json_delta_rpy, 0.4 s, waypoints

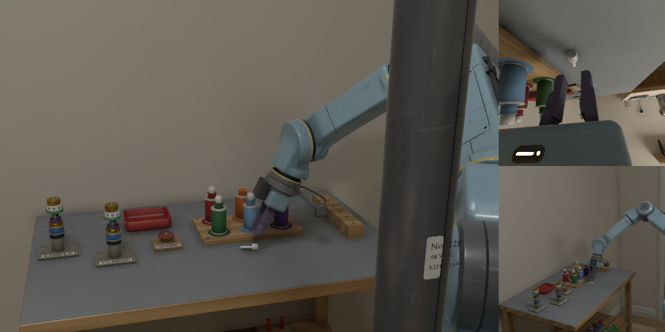R 620 93 851, 4 43 -90, -100 8 -1, 21. Base. Camera -416 413 1297, 92 -27 -28, -28 -96 0

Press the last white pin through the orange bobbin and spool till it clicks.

{"arm": {"position": {"x": 0.6, "y": 0.0, "z": -7.0}, "rotation": {"roll": 8.1, "pitch": -0.7, "yaw": -10.3}}}
